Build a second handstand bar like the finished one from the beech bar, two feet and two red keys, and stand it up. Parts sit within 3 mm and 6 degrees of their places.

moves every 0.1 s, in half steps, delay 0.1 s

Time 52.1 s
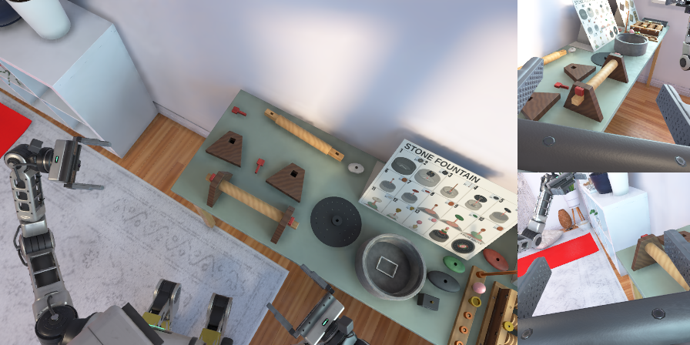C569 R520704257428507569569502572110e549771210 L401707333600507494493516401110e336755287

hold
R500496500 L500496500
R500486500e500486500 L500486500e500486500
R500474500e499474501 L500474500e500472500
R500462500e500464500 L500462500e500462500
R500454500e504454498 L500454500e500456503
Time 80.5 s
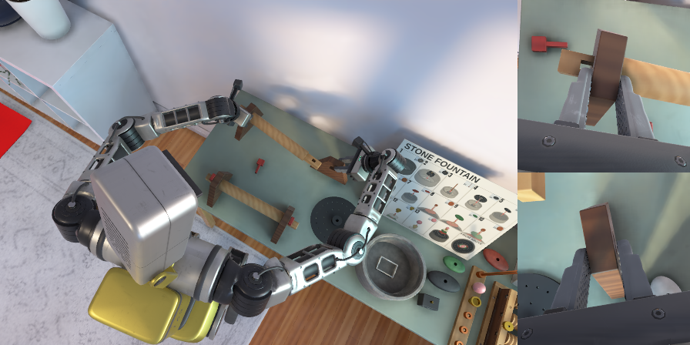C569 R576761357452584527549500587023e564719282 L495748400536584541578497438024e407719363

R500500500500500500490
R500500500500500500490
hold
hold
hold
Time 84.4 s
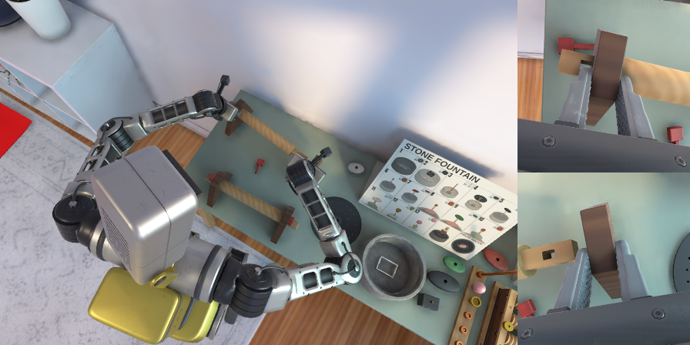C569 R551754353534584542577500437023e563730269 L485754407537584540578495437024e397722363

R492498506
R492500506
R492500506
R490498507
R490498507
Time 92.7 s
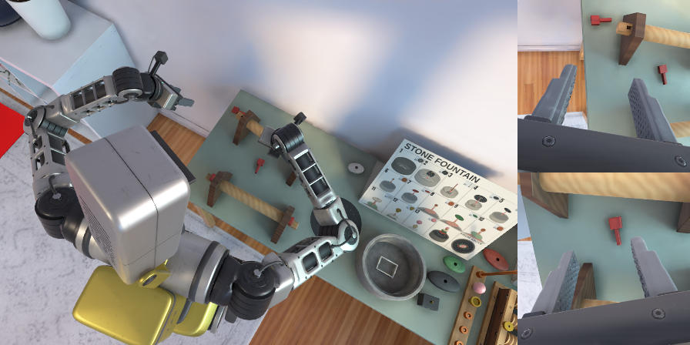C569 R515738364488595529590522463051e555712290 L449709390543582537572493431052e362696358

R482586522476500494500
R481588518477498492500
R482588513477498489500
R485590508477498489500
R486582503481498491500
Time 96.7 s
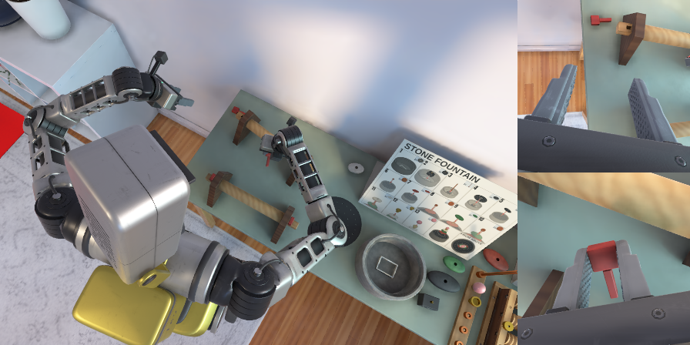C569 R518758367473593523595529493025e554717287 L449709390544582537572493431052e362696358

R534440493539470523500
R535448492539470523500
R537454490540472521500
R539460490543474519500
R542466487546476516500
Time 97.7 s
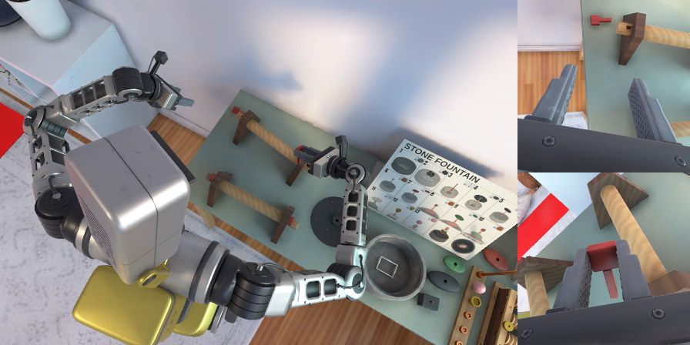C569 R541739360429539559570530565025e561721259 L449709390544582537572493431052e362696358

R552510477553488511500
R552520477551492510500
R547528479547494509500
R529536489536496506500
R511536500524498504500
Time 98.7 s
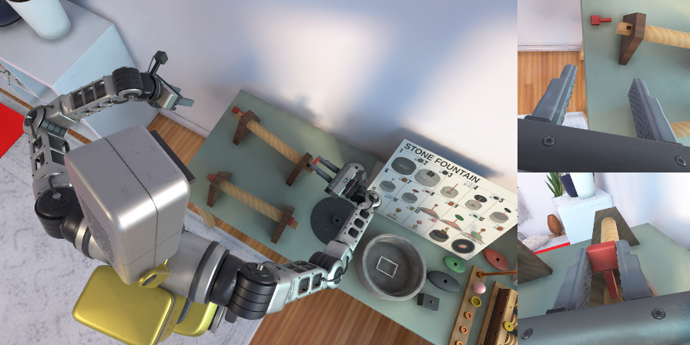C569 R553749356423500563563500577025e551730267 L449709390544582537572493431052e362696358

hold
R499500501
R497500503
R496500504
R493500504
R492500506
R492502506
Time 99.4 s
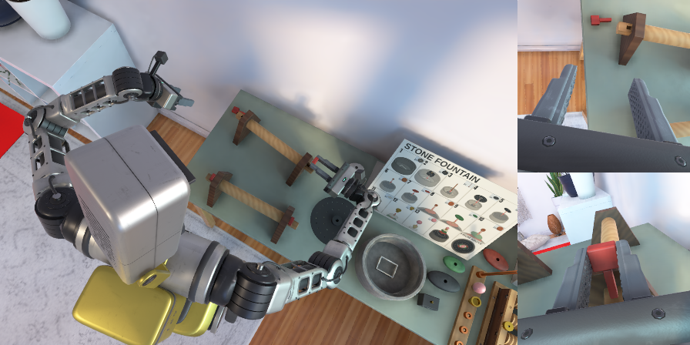C569 R552749357423500563563500577025e551731267 L449709390544582537572493431052e362696358

R492500506499498499500
R492500506
R492500506
R492502506
R494504503
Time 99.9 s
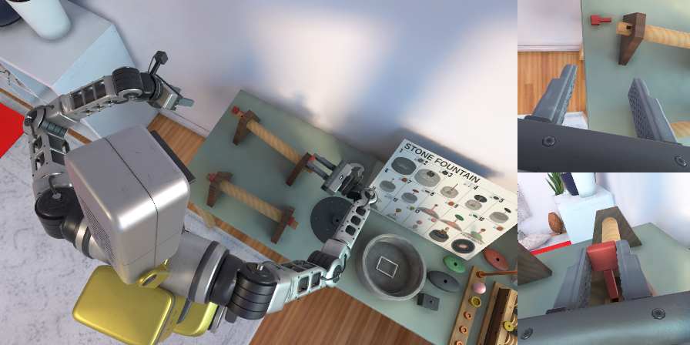C569 R549749359422501563563500578025e550731268 L449709390544582537572493431052e362696358

R499508501
R499510501
R499510501
R500510500
R500510500
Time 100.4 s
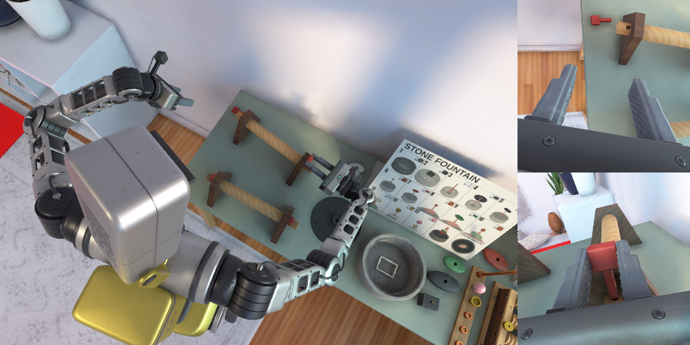C569 R548752359422501563563500578025e550731269 L449709390544582537572493431052e362696358

R500510500
R500510500
R500510500
R500512500
R500512500
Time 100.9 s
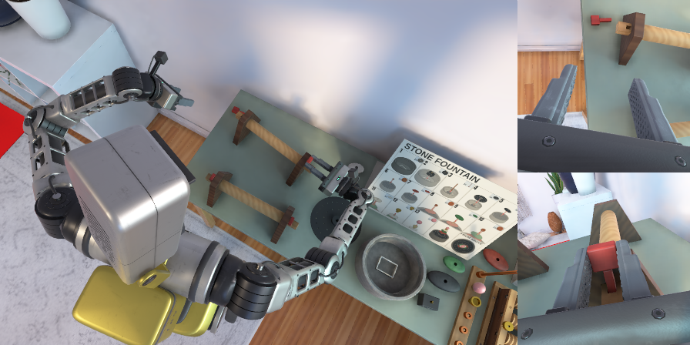C569 R549755359422500563563500578025e549731271 L449709390544582537572493431052e362696358

R500510500
R500510500
R500510500
R500510500
R500510500
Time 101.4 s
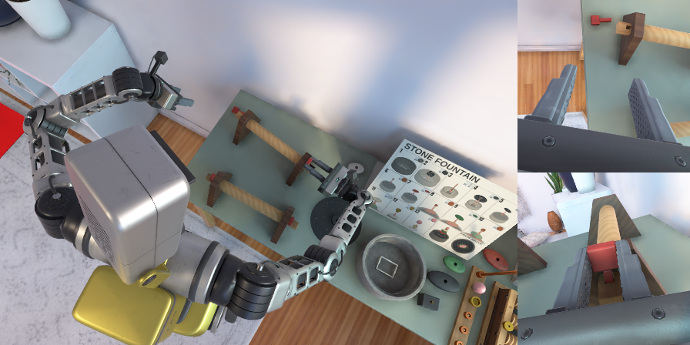C569 R549757359422500563563500578025e548731273 L449709390544582537572493431052e362696358

R500510500
R500512500
R500510500
R500506500
R500504500
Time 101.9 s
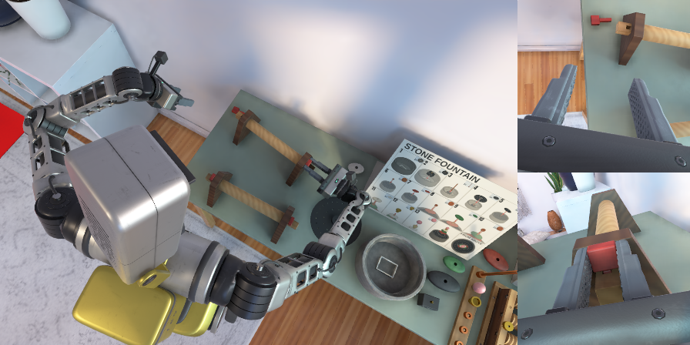C569 R549760359422501563563500578025e548731275 L449709390544582537572493431052e362696358

hold
hold
R500502500500500500523
hold
R501500501
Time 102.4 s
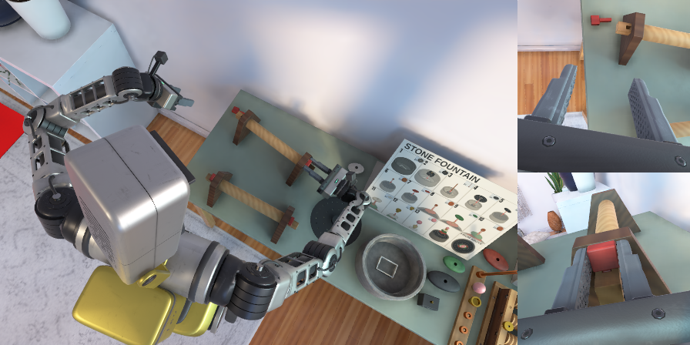C569 R549761359422500563563500578048e548731275 L449709390544582537572493431052e362696358

R503498500
R508500494
R515498487
R526490478
R537480469
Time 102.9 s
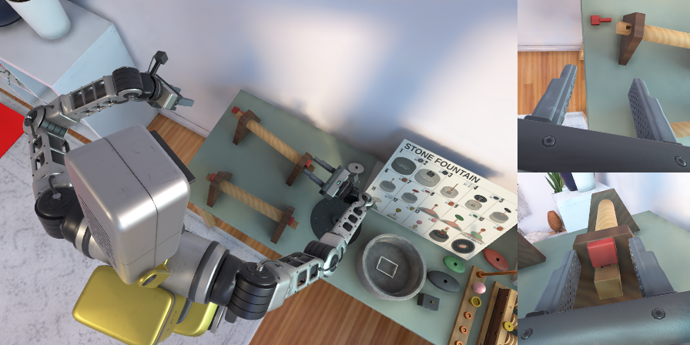C569 R552760356422500563563500578048e549730274 L449709390544582537572493431052e362696358

R540466466500500497500
R534454469500502492500
R516456480499504483500
R494462495499508472500
R472474506499510460500e503502426
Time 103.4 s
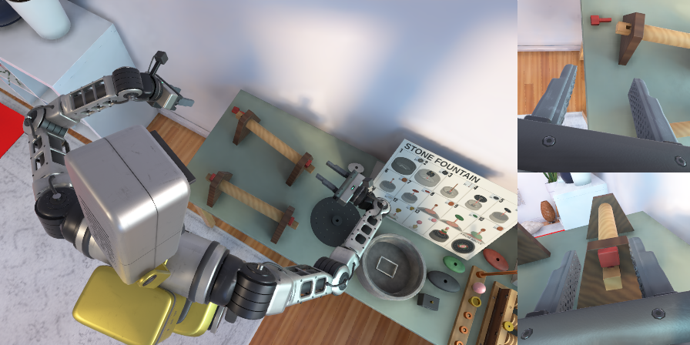C569 R558749350425511565565492576048e555728259 L449709390544582537572493431052e362696358

R457482514499512452500
R450484518498510449500
R450482518496508449500
R450484518494506448500
R450484518494504448500
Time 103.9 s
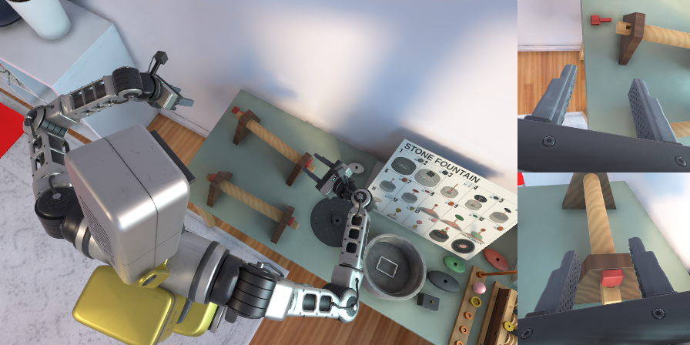C569 R545745355445546570560463571048e559722246 L449709390544582537572493431052e362696358

R450482518493500449500
R451484517490498449500
R454484514487498449500
R455484513486498451500
R459484514486498454500
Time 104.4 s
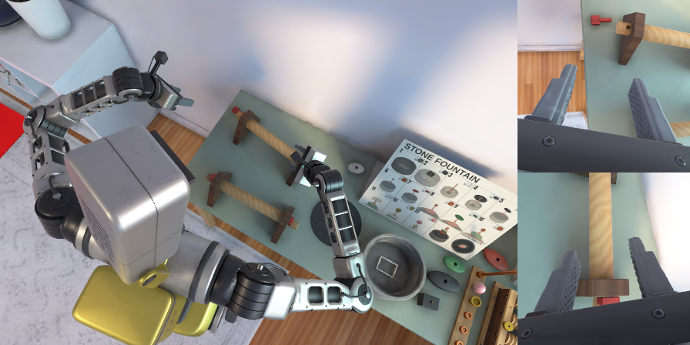C569 R531740359474573563536446576048e564716256 L449709390543582537572493431052e362696358

R465484514486496459500
R475488509489496471500
R485492505492498482500
R493496502497500492500
hold
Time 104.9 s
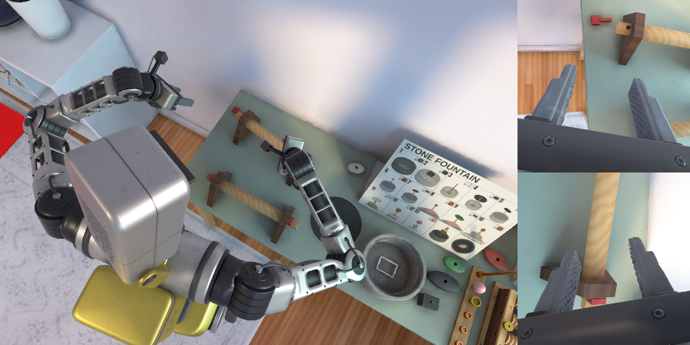C569 R525737361492582557521446581048e562716270 L449709390543582537572493431052e362696358

hold
hold
B499500493
B499500481
B500500468
L503500500 B501500456
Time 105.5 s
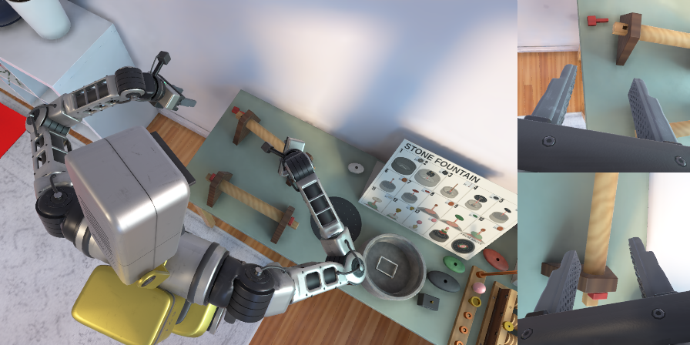C569 R529737358494582557524446580048e562716263 L454709389545582535569493428052e367696362

R501502499 B500500446
L503500500 B500500438
B500500432
L501500499500502500500 B500500428
R500500500 B500500427
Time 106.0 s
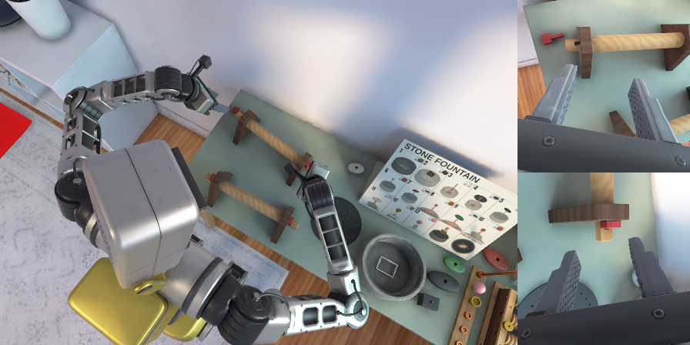C569 R549738335507582557542446573048e559716234 L484709384552582523550493414052e394696377

B500500428
B500500432
B500500438
B500500447
L499500501 B500500457
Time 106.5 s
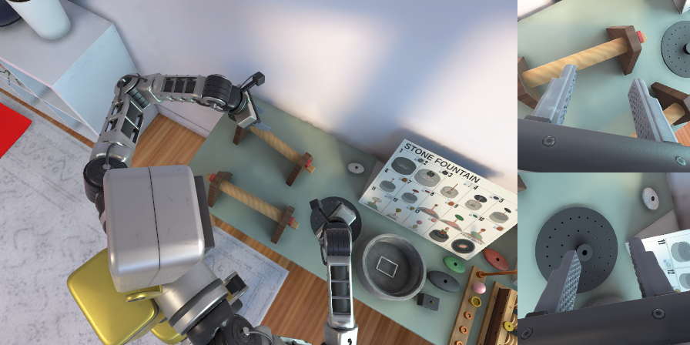C569 R564737306522582553559446559048e548716206 L514709369556582509526493404052e424696386

B500500469
R500500503 L499500501 B500500481
L499500501
L497500503499498499500
R499500501
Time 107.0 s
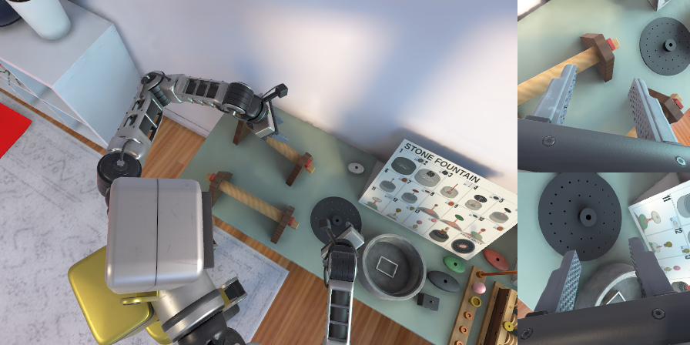C569 R567737296526582551564446554048e544716200 L522709363557582504518493402052e432696387

L500500500500500500500
hold
hold
hold
L495508509500502500500
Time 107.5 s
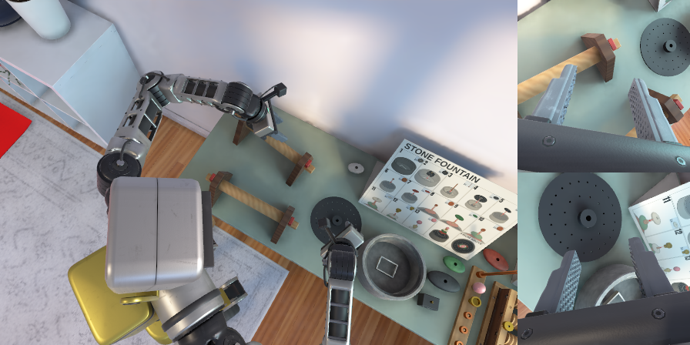C569 R567737296526582551564446554048e544717200 L522709363557582504518492402052e432696387

L486518520500506500500
L473534538501510501500
L463548553501514501500
L457558564501518501500
L452564568503520500500
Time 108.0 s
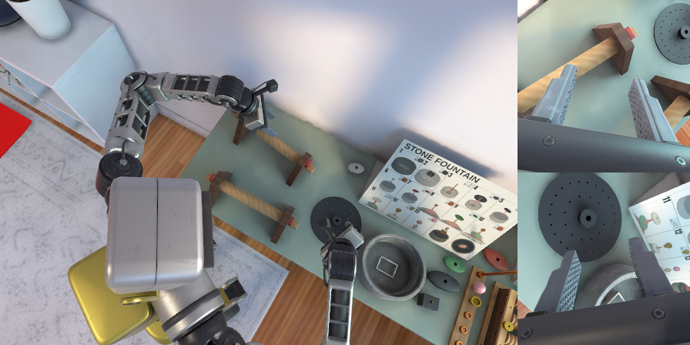C569 R567737296526582551564446554048e544717200 L514720375556583499507494400052e415696387

L451564569503520500500
L451564569501520501500
L451564569503520500500
L451566572503520500500
L451566572503520500500
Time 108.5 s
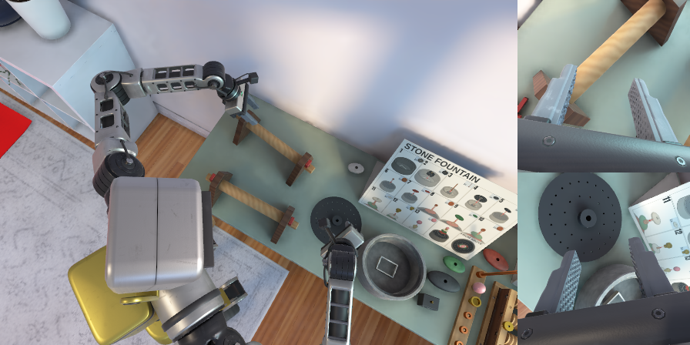C569 R567737296526582551564446554048e544717200 L500738394555583490488496401052e400693384

L451564569503520500500
L451564569503520500500
L450564571504520498500
L451566569503520497500
L451566569501520499500
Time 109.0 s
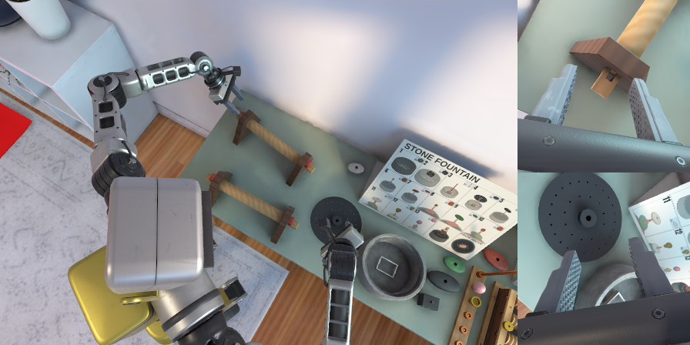C569 R567737296526582551564446554048e544717200 L486756414553582481469498405052e399697383

L455566568503520500500
L461564562504518498500
L474558545503514497500
L490550529501510499500
L502538513
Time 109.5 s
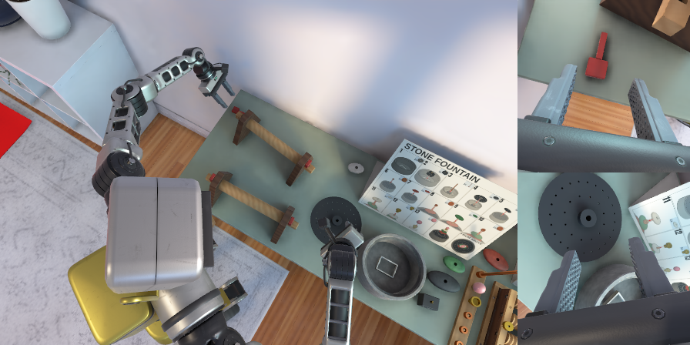C569 R567737296526582551564446554048e544717200 L478773428552581474455499410052e414707383

L507524501
L504510498501500501500
hold
hold
L501504499
L504510498501500501500
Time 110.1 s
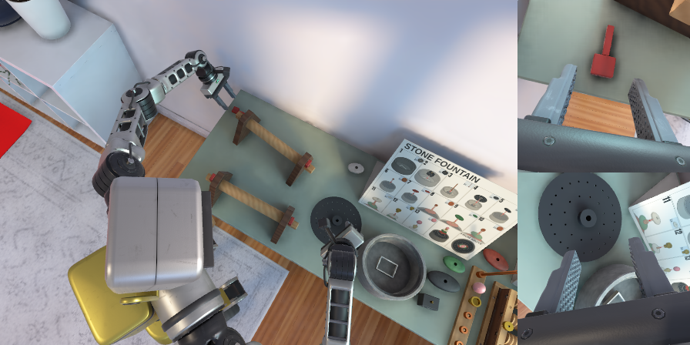C569 R567737296526582551564446554048e544717200 L479776428551582474455500411052e416709383

L508518497
L513524493
L515528492
L517528491
L514520494
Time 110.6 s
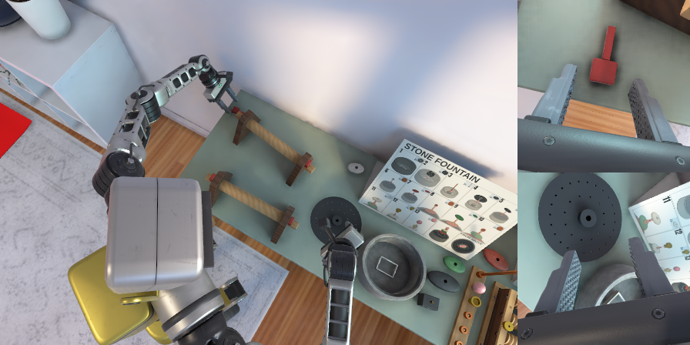C569 R567737296526582551564446554048e544717200 L482782426551582474455500411052e421712382

L508514497
L504506498
hold
hold
L499500501500500500460
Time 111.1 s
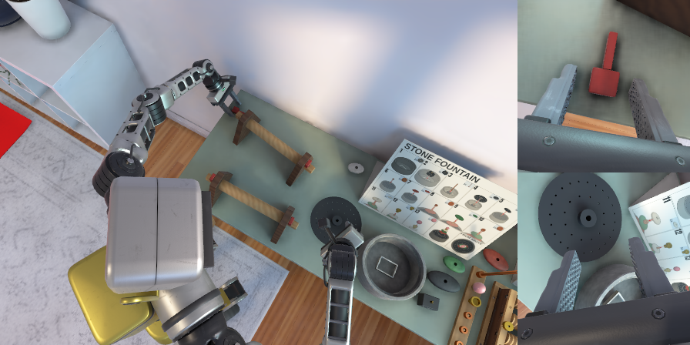C569 R567737296526582551564446554048e544717200 L483784426551582474455500411052e423713381

L500500500500500500460
L501500499500500500460
L499500499500500500475
hold
hold
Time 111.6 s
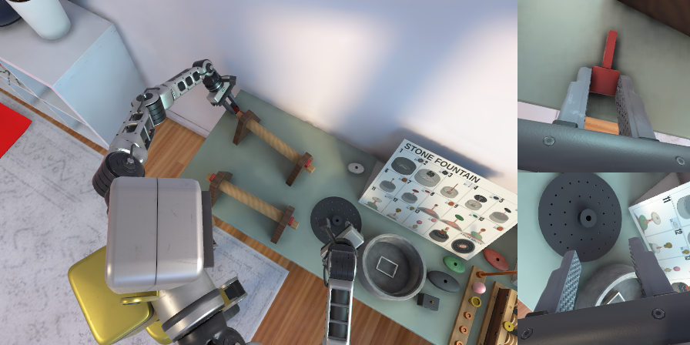C569 R567737296526582551564446554048e544717200 L483784425551582474455500411025e422713381

L501500501
hold
hold
L499490499
L499480499500498500500
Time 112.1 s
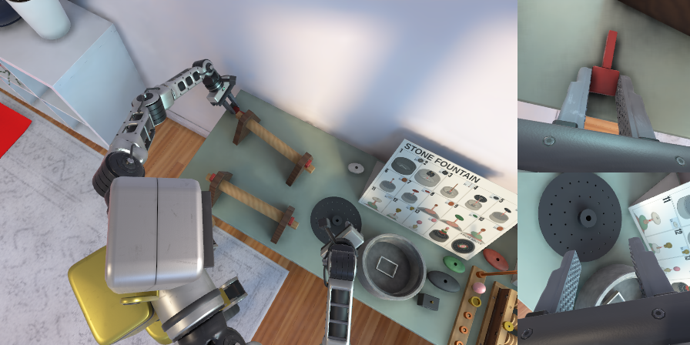C569 R567737296526582551564446554048e544717200 L483784426551582474455500411025e422712381

L494468497493492502500
L490462496486484503500
L484466496480474506500
L481474493473466508500
L483478489469462509500
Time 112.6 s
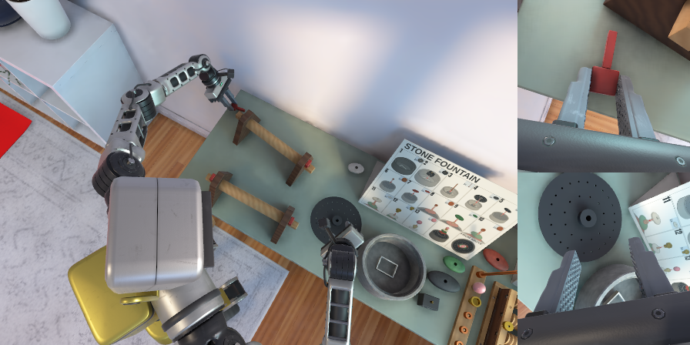C569 R567737296526582551564446554048e544717200 L481776425552581473470488405025e413709382

L486482489466460512500
L488484489466460512500
L491486489465460514500
L491484489465460514500
L494482489465462514500
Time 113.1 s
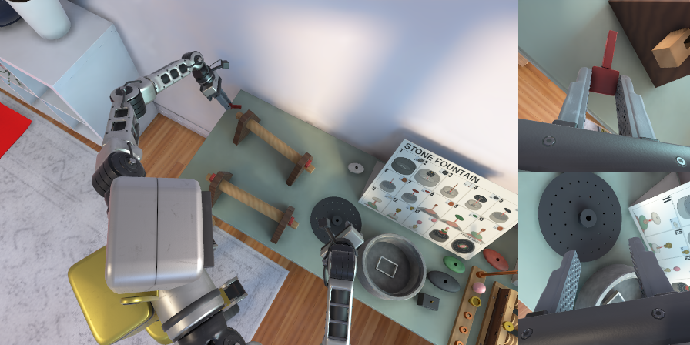C569 R567737296526582551564446554048e544717200 L477771422554578468510456411025e408706383

L495482487465462514500
L495482487465464514500
L494480489466464515500
L495480487466464515500
L497480486466464515500
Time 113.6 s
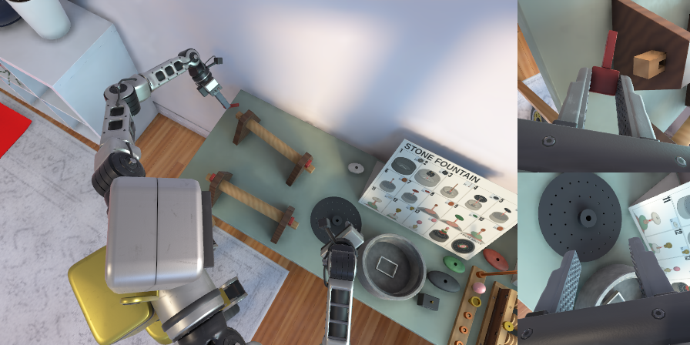C569 R567737296526582551564446554048e544717200 L476765418557574463545435439025e404703383

L495480487465466517500
L495478487465466517500
L498476487464464518500
L498478487462464520500
L500478486464466518500
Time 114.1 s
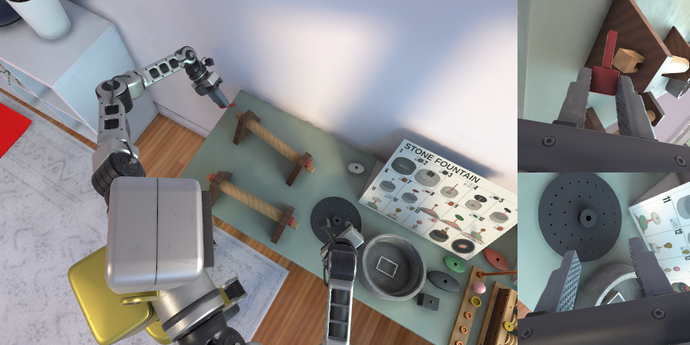C569 R567737296526582551564446554048e544717200 L475759415558569458570431483025e401700383

L502476489464466518500
L505476489462466520500
L510476490462468520500
L512476490462468520500
L515478492462468520500
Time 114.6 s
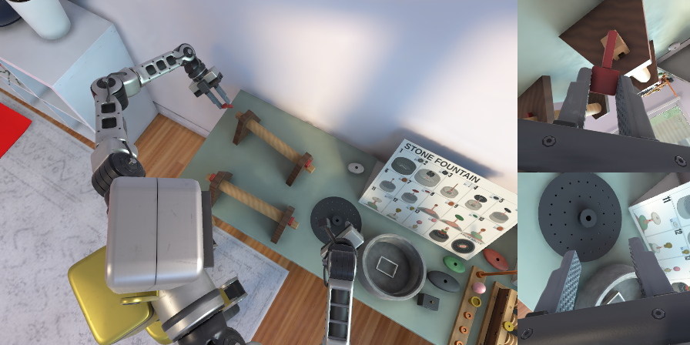C569 R567737296526582551564446554048e544717200 L476753411561564453579447531025e399697383

L518478495464470521500
L523480497462470522500
L524482498462470522500
L527486498465474519500
L528492496469476518500
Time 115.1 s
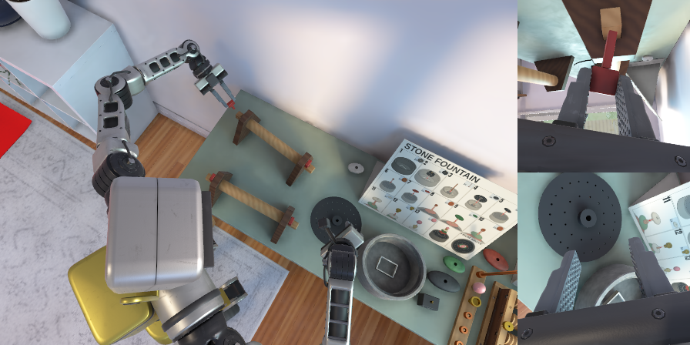C569 R567737296526582551564446554048e544717200 L482747410562559449572481566025e404698384

L528504494475482515500
L525514491483488509500
L520516491492492506500
L513514493
hold
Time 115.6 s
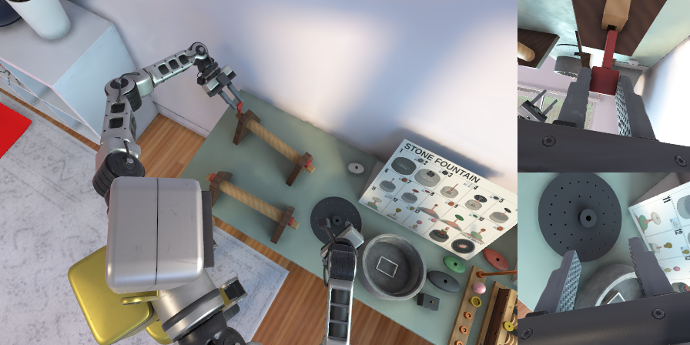C569 R567737296526582551564446554048e544717200 L489749408563557447564501577025e408701385

L501502499
hold
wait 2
L501500499
L504500496
L505500494
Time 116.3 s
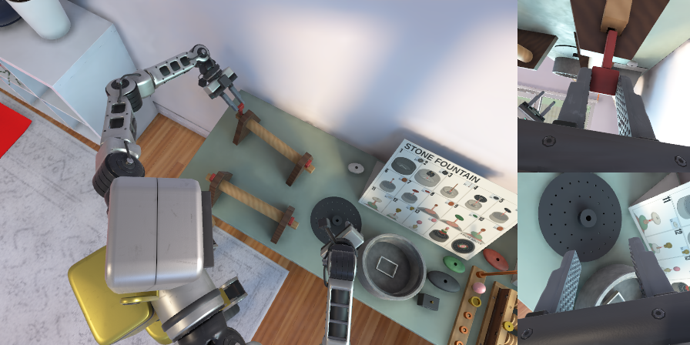C569 R567737296526582551564446554048e544717200 L490750407563557447564500577025e408701385

L507500493
L505502494
L504504496501498499500
L503508497
L500510500500500500500
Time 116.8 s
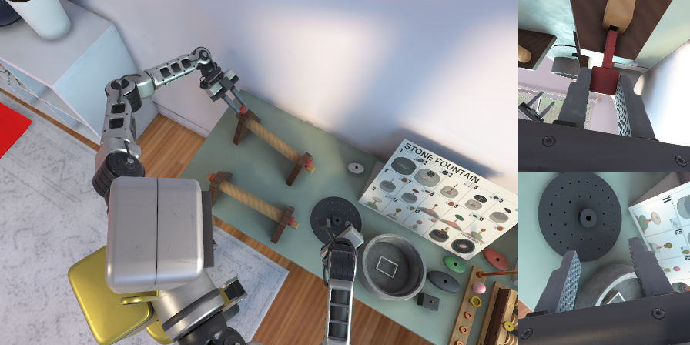C569 R567737296526582551564446554048e544717200 L491751406564557448563499577025e407701384

L499512501
L500510500
L500514500
L499514501
L500510500
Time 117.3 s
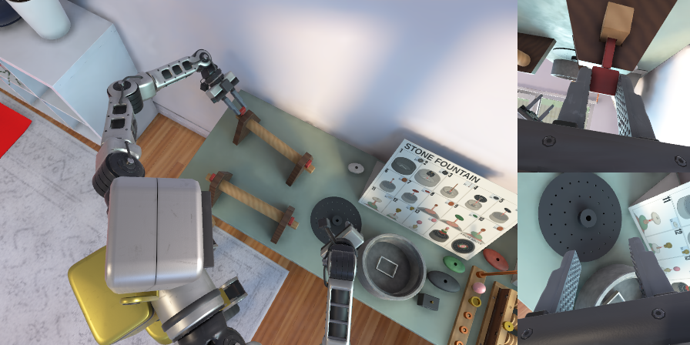C569 R567737296526582551564446554048e544717200 L491754406564557448563500577025e409703384

L500510500
L500510500
L500510500
L500512500
L500512500
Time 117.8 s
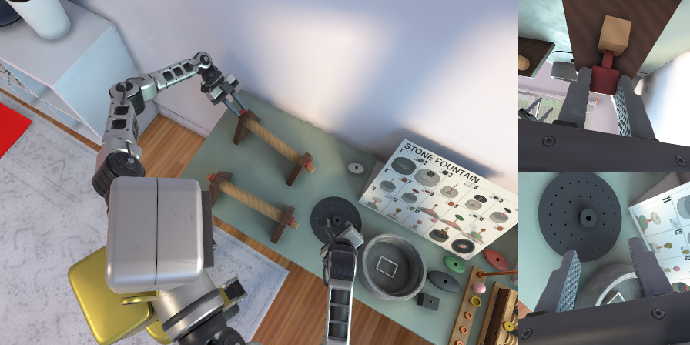C569 R567737296526582551564446554048e544717200 L491757406564557448563500577025e410704384

L500510500
L500510500
L499512501
L499512501
L500508500
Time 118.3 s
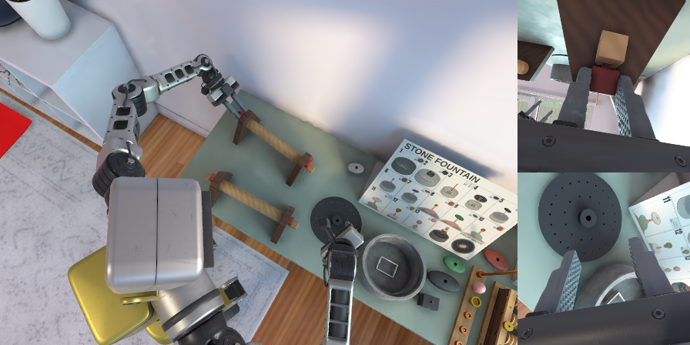C569 R567737296526582551564446554048e544717200 L491760406564557448563500577025e411705383

L500506500
L500504500
hold
hold
L500502500500500500516
L500500500500500500523
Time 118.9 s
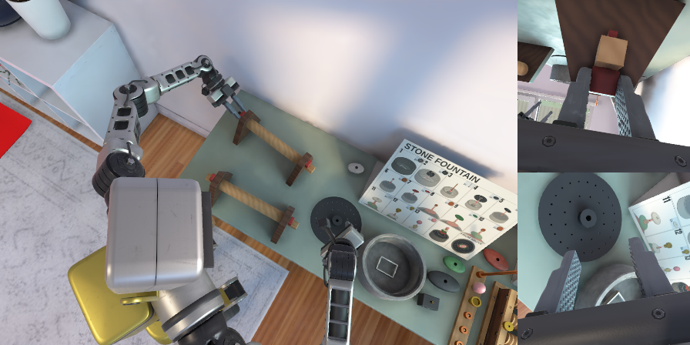C569 R567737296526582551564446554048e544717200 L491761406564557448563500577027e411706383

hold
L500496500
L497494503
L493492507
L483482515
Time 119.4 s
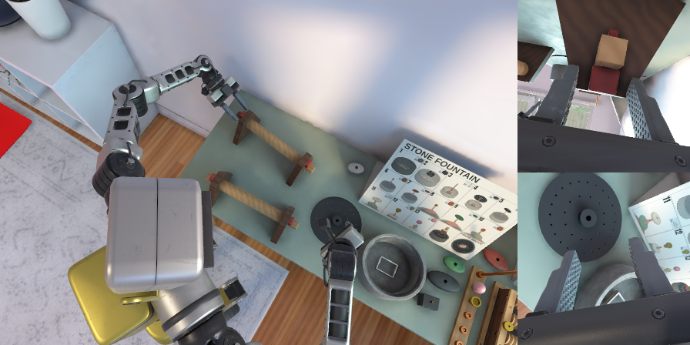C569 R567737296526582551564446554048e544717200 L490760406564557448563500577048e411705384

L477470519
L471454525
L470442524
L471436522
L475440521
